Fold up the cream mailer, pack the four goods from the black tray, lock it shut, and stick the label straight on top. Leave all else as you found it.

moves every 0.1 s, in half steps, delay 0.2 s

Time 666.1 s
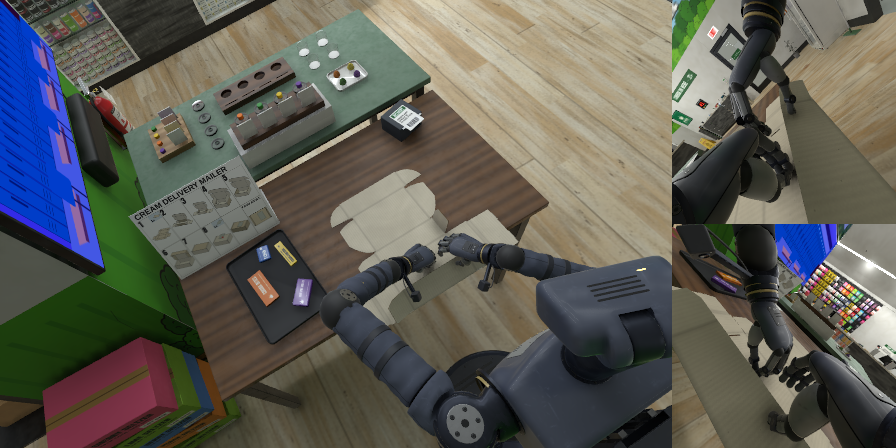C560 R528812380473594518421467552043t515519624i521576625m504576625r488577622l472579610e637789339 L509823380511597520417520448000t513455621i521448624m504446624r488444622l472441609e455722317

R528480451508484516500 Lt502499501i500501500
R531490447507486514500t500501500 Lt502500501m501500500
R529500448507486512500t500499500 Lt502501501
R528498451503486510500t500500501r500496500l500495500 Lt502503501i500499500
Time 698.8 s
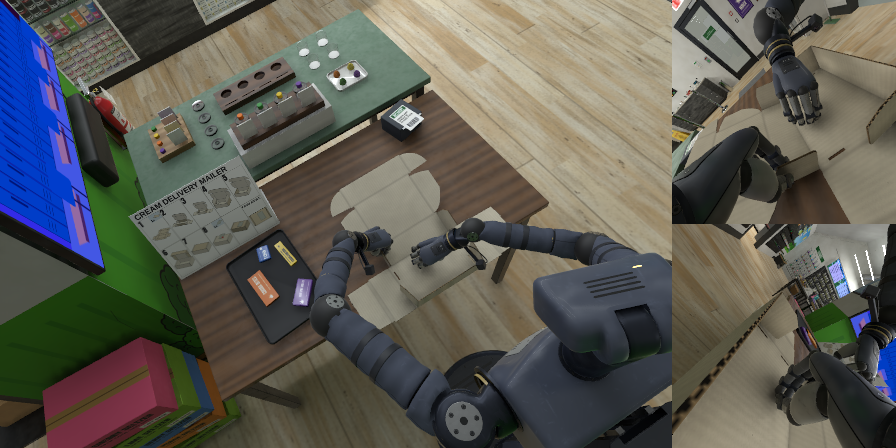C560 R506823383465591521415478452000t515544622i521554624m504554624r487556622l472558610e618780366 L475810389495599509413500450000t514461624i521449626m505448625r487453622l472451609e449718311

L524496456549502528500
L528504454553502528500
L529514456551502528500e493488488
Rt501502500 L525524457546500528500e492528489
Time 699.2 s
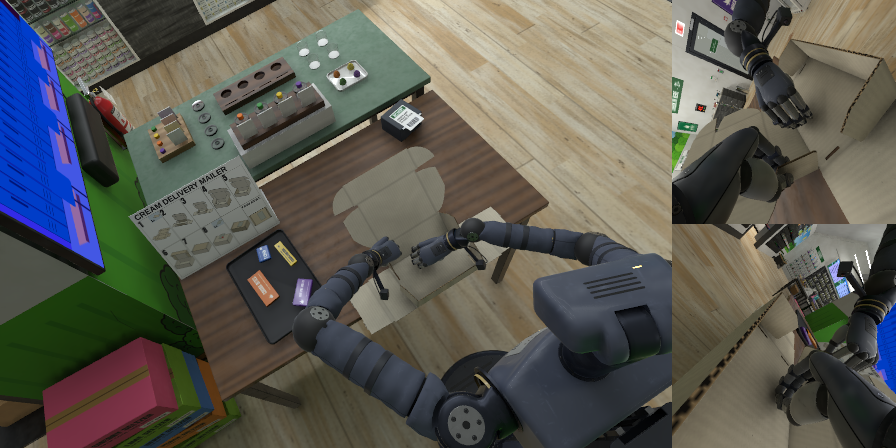C560 R506823383465591521415479452000t515544622i521554624m504553624r487556622l472558610e618780366 L478808383478590538413500451000t514461624i521449626m502448625r487453622l472451609e444711303

Ri500497500e500502496 L522532457539500522500e484558479
R510528502499500494500 L521536458527500517500e487570475
R519504501494500489500t501500500 L512532471514500509500
R532470501486500487500t501499500i500497499m500501500 L503526485501500502500
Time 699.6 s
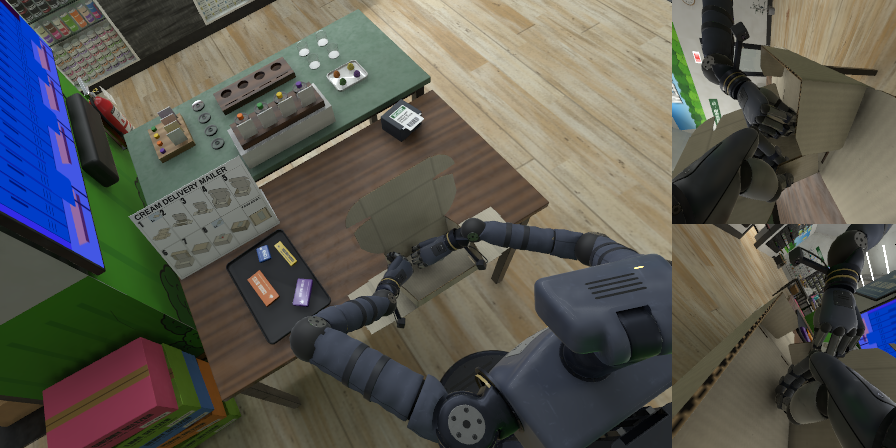C560 R507823383465591522415479452000t515544622i520555625m504553624r487556622l472558610e618780366 L483810376463566566413501451000t514461624i521449626m502448625r487453621l472451609e441714299

R544418502480502488500t500494502i501501500m500503501 Lt505470485i498519491m502508496
R557382501477504487500t500493502i500504501m500504501r500502500l500502500
R582394506473504492500
R606420517471508502500t500495500i500504500m500504500r500503500l500503500
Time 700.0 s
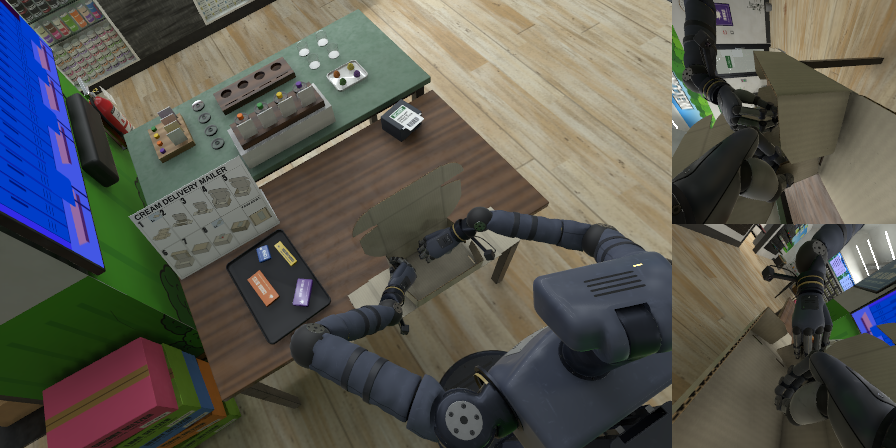C560 R517808383474596510412481456002t515539624i521556625m504556625r487557622l472559610e625773371 L484811374461560570413500451000t514461624i521449626m503449625r487453621l472451609e440720296

R628456525473512514500r500503500e625472471
R643486531475514522500t500497500i500502500l500502500e637472443
R648506533477514526500t500497500i500503500m500503500r500503500l500503500e632468428
R646516532481516528500t500496500i500503500m500503500r500503500l500504500e611470419
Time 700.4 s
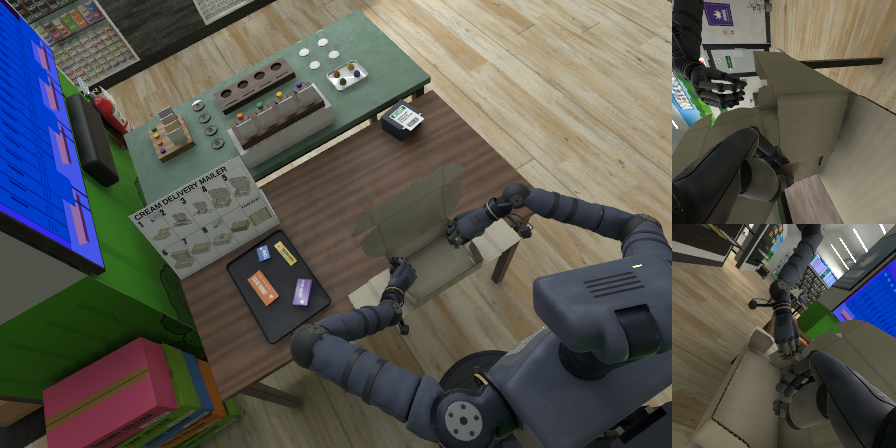C560 R539796386468594496412468466010t515535624i521559625m504560625r487560622l472562610e642767370 L484811374461560570413501451000t514461624i521449626m504449625r487453621l472451609e440720296

R636544526485516531500i500503500
R627572519489516535500t500497500i500503500m500502500r500502500l500502500
R625588513492516536500
R622594513492516536500m500502500r500502500l500501500
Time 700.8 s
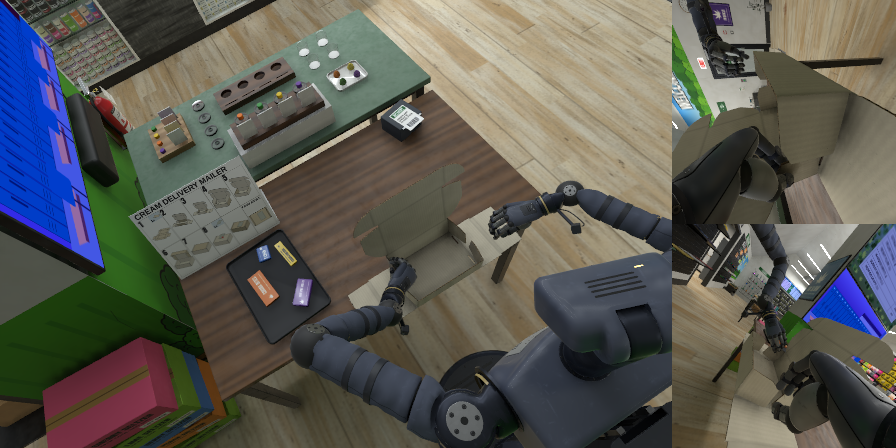C560 R572804392443581489420442483018t515530624i521563625m504563625r487563622l472566610e668765347 L484811374461560570413501451000t514461624i521449626m504449625r487453621l472451609e440720296

R603598511494512532500
R582602509495510525500
R553598511496508518500e443538521
R520590508
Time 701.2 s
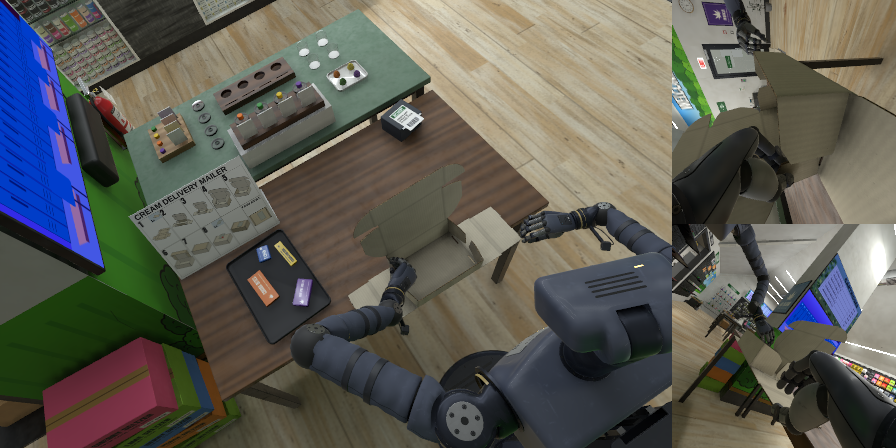C560 R593821395425566493435425492020t515529624i521564625m504565625r487565622l472567610e665773337 L484811374461560570413501451000t514461624i521449626m504448625r487453621l472451609e440720296

R499564507
R495530503
hold
R500502500
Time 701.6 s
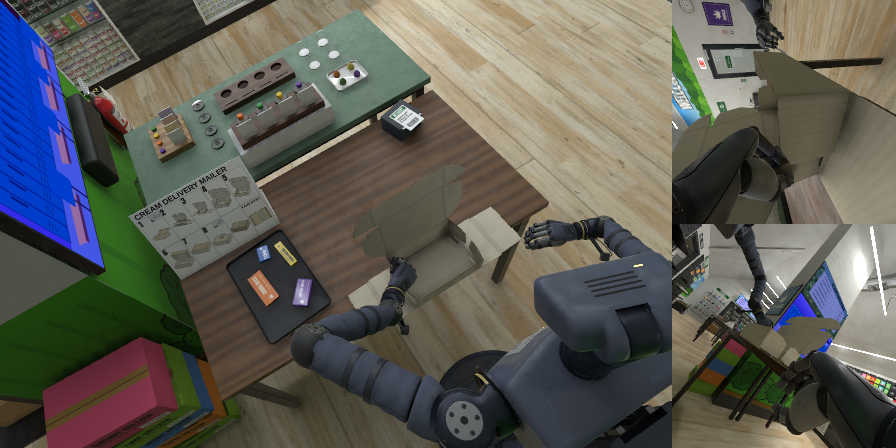C560 R597837396421561494439421495020t515529624i521564625m504565625r487565622l472567610e652780342 L484811374461560570413501451000t514461624i521449626m504449625r487453621l472451609e440720296

hold
R481504508
R453510518
R443502521
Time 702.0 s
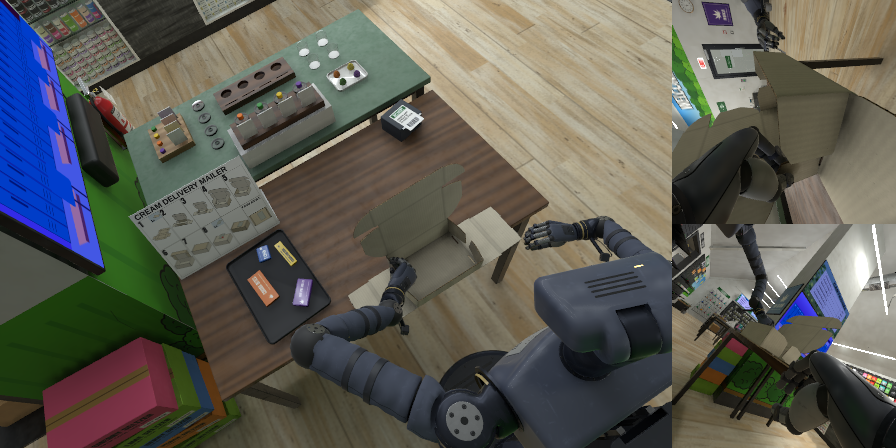C560 R597838396422562494438421495020t515529624i521564625m504565625r487565622l472567610e652781343 L484811374461560570413501451000t514461624i521449626m504449625r487453621l472451609e440720296

R457482518
R474452511500498500500t501502500i500499500r500498500l500499500
R488422507501494497500t501507499i500496499m500499500e550476487
R488404499500488496500t501512497i500494498m500497499e558464494
